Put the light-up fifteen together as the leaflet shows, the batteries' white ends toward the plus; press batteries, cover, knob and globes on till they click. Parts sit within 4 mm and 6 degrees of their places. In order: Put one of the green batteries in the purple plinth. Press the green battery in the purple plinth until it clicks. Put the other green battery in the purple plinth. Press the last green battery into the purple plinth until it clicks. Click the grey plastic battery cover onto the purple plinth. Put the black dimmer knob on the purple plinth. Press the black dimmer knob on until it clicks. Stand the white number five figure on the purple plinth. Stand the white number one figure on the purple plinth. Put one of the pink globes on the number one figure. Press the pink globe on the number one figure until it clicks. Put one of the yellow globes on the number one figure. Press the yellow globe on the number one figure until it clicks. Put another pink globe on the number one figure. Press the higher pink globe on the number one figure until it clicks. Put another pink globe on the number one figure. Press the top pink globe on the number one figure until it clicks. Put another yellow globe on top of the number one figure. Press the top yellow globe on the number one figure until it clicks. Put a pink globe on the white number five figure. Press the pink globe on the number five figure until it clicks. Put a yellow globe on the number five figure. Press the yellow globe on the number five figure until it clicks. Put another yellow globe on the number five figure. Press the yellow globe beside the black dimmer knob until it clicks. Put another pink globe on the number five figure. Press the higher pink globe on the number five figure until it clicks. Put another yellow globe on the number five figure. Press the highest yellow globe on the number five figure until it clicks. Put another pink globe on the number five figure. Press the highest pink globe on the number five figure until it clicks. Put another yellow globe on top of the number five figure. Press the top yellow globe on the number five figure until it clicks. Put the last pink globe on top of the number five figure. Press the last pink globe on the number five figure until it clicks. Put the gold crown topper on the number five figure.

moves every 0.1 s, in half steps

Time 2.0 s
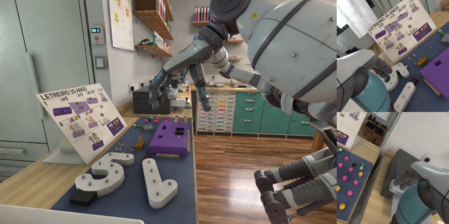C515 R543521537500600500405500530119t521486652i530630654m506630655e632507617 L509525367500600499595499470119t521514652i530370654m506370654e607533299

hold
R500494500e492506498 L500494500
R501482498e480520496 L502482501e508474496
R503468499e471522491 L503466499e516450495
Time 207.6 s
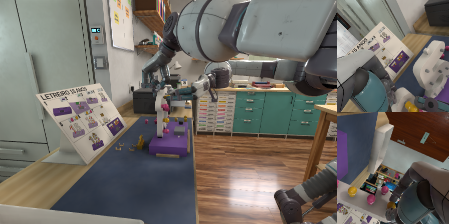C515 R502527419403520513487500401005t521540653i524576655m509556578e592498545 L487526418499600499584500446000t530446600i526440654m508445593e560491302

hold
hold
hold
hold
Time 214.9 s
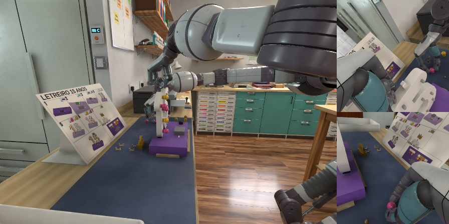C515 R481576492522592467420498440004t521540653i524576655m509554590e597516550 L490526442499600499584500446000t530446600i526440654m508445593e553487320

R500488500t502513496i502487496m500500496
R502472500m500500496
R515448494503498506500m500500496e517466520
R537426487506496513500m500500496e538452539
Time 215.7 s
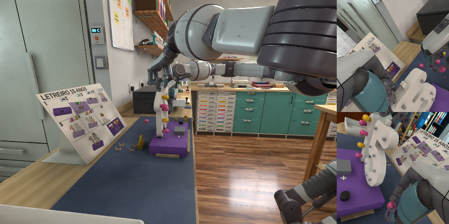C515 R500554484495598483428485432004t521540653i524576655m509554581e616503565 L491525442499600500584500446000t530446600i526440654m508445593e553487320

R597482442524480557500m500501498e590478548
R575492443524482553500e563482531
R559502445523482549500m500502498e546492522
R545510445521482546500
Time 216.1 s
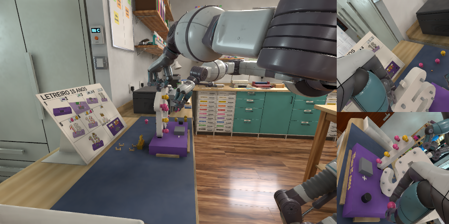C515 R514552473458591498447474420005t521540653i524576655m509555579e630499573 L491526442499600499584500446000t530446600i526440654m508445593e553489320

R528500443519484548500
R526510442521484546500
R518512441521484546500
R506522441521484548500
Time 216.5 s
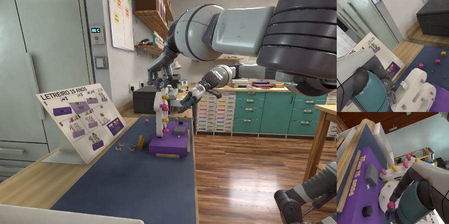C515 R517553462434575504463472411005t521540653i524576655m509556579e631507573 L491525442499600499584500446000t530446600i526440654m508445593e553488320

R500530439521484548500
R487540439521486548500
R467556440519486548500
R455560454516488540500
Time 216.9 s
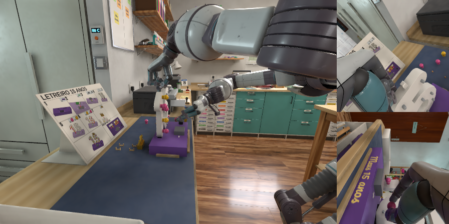C515 R514560449412548505482477404005t521540653i524576655m509556579e624526568 L491525442499600499584500446000t530446600i526440654m508445593e553488320

R461544479509494521500
R473520498503498508500
R486506504
hold
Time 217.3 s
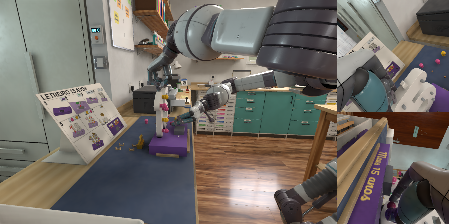C515 R508566446408539504487479403005t521540653i524576655m509556579e622535565 L491525442499600499584500446000t530446600i526440654m508445593e553488320

hold
hold
hold
R493504505
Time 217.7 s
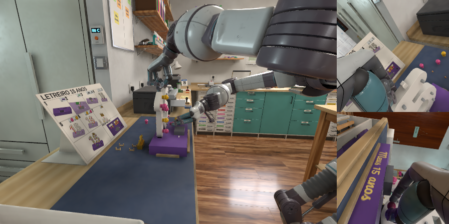C515 R508566446408539504487479403005t521540653i524576655m509556579e622535565 L490526442499600499584500446000t530446600i526440654m508445593e553488320

R485506508
R481504507
R480502503
R488500502
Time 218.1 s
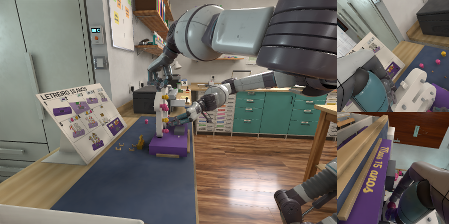C515 R503567448408539504487479403005t521540653i524576655m509556579e621535564 L490526442499600499584500446000t530446600i526440654m508445593e553488320

R496500501
hold
hold
Rt502510498i501491498
Rt501503499i500497499
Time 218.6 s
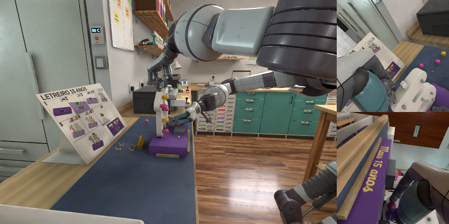C515 R503567448408539504487479403005t521540653i524576655m509556579e621535564 L490525442499600499584500446000t530446600i526440654m508445593e553488320

Rt500499500i500500499
Ri500500499
Rt500499500i500501500
Rt500499500
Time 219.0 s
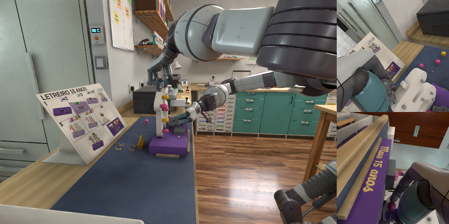C515 R503567448408539504487479403008t521539653i524578654m509556579e621535564 L490525442499600499584500446000t530446600i526440654m508445593e553488320

Rt500497500i500503500
Rt500495500i500504500
Rt500497500
Rt500498500m500499506
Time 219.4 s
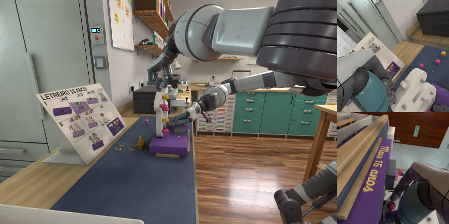C515 R503567448408539504487479403014t521535653i524581655m509556579e621535564 L490525442499600499584500446000t530446600i526440654m508445593e553488320

R502498500m500498509
R514496498m500499510
R525492494m499500507
R530492482496500501500i499500500m499500505
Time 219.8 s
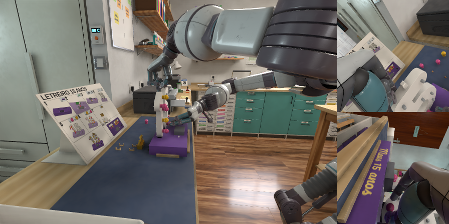C515 R506566447408539504487479403014t521534653i524582655m509554589e622535565 L490526442499600499584500446000t530446600i526440654m508445593e553488320

R524494470490500501500
R506500471490500501500m500500502
R487504480492500501500m500500502
R479502491
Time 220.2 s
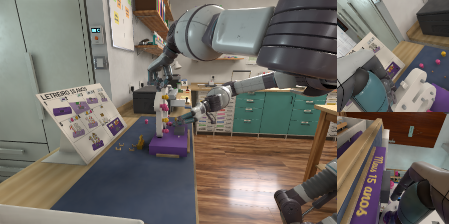C515 R508565442408538501487473404014t521534653i523582655m508554592e621541562 L490525442499600499584500446000t530446600i526440654m508445593e553488320

R480500499
R480498501
R480500501t500503500
Rt499504499 Li500502499
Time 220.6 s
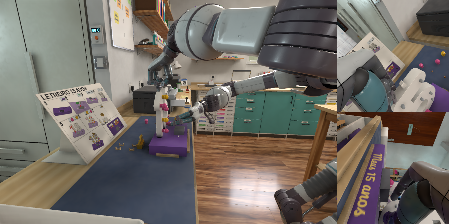C515 R506565442408539502486473405017t523531654i523582655m508554593e620541562 L491525442499600499584501446000t530446600i526439654m508445593e553488320

R488504500t498505499
R508504497t498506499e508498503 Li500503499
R529502494e517500508 Li500501500
R527500494t499506499e515502506 Li500501500
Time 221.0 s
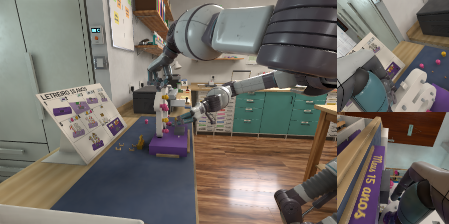C515 R508565441408538502487473405013t521535653i523582655m508554593e621540562 L490525442499600499584500446000t530446600i526441654m508445593e553487320

Rt500501500e506502503
Rt500498500 Li500501500
hold
R501498504500500498500t500496500i500501500
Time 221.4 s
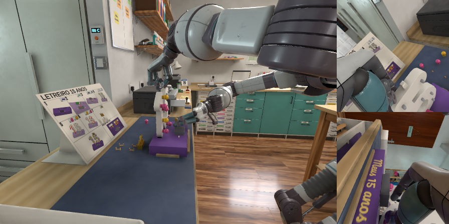C515 R510565441408538501487473405013t521535653i523582655m508554593e622541562 L490526442499600499584500446000t530446600i526440654m508445593e553487320

R507484521494506487500
R512468543490510473500
R517462562486514460500
R519462574483518450500
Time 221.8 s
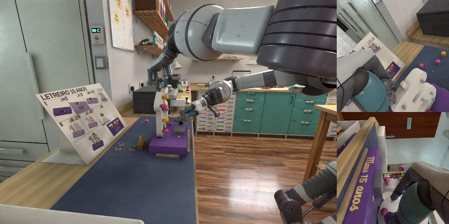C515 R513560449416554504476470408016t521532653i523583655m508554593e625529568 L490525442499600499584500446000t530445600i526440654m508445593e553487320

R517470578480520446500
R515482579480520444500e530402524 Li500501500
R515490579480520444500
R513492579480520444500 Li500501500
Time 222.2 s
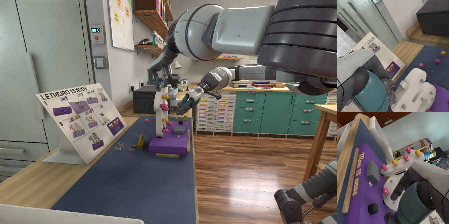C515 R518557466443582504452470418016t521532653i523583655m508554593e632509574 L490526442499600499584500446000t530445600i526440654m508445593e553487320

R513494579480520444500
R512498583480520442500e526482510
R513506593477522437500e519502507
R516522601477522437500e519508507
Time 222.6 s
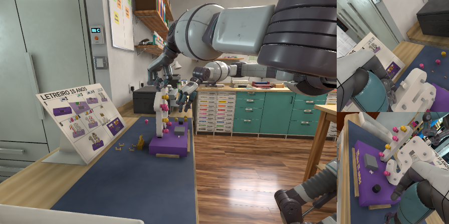C515 R522557483481598495430483431016t521532653i523583655m508554593e638504576 L490525442499600500584501446000t530445600i526440654m508445593e553487320

R517544594480518446500e519512507
R515560575484514460500e513514504
R508570543493508477500
R503562518499502490500
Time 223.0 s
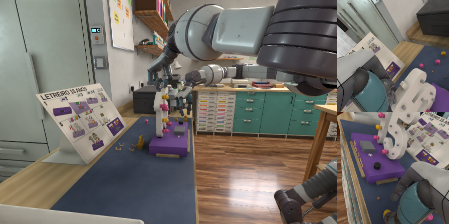C515 R527569498509598483420497440016t521532653i523583655m508554593e641508577 L491525442499600499584500446000t530445600i526440654m508445593e553488320

R500548502
R500532500
hold
R500504502
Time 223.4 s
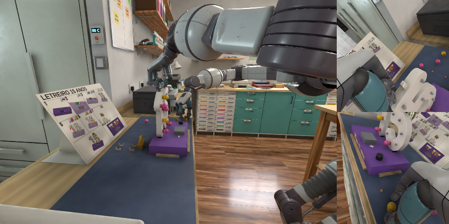C515 R527576499511598483420499440016t521532653i523583655m508554593e640510577 L490526442499600499584500446000t530445600i526440654m508445593e553487320

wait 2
Rt500502500i500497500
Rt500505500i500495500
hold
Rt500504500i500495500
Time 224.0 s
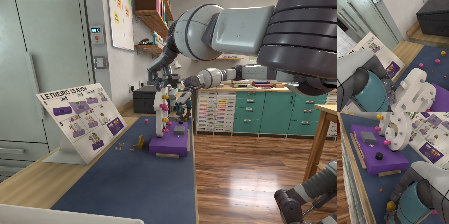C515 R527576499511598484420499440010t521536653i523579655m508554593e640510577 L490525442499600499584500446000t530445600i526440654m508445593e553487320

Rt500503500i500495500
Rt500503500i500495500
Rt500500501i500499500
Rt501502499i501496498m500500499
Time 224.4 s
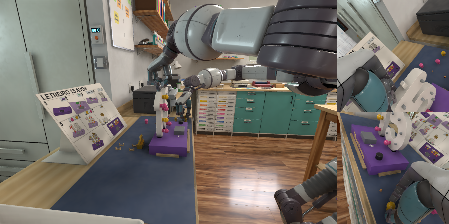C515 R527576499511598484420499440007t521538653i523576655m508554593e640510577 L490525442499600499584500446000t530445600i526440654m508445593e553487320

R500500500t501507498i501492497m500500496
Rt501512496i502488496
R500496500i501490497m500500496
R500484500m500500496
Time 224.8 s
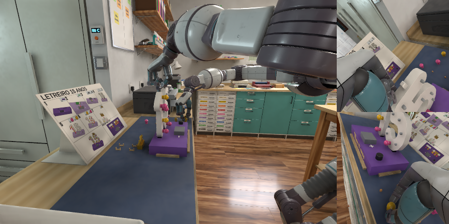C515 R527576499511598484420499440005t521538653i524574654m508554589e640510577 L490526442499600499584500446000t530445600i526440654m508445593e553487320

R499466496500500502500m500500496
R498442484505496509500m500500496e502474502
R497424466513492520500m500500496
R493414436523484537500
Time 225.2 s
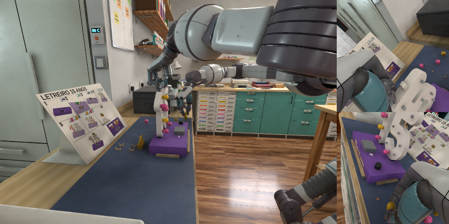C515 R526567497506599486422496438005t521539653i524574654m508554585e640506577 L490526442499600499584500446000t530445600i526440654m508445593e553487320

R490422413532476552500t502510498m500500496
R490450400535472560500
R490478400537472561500m500501497
R489496407535474562500e462510485
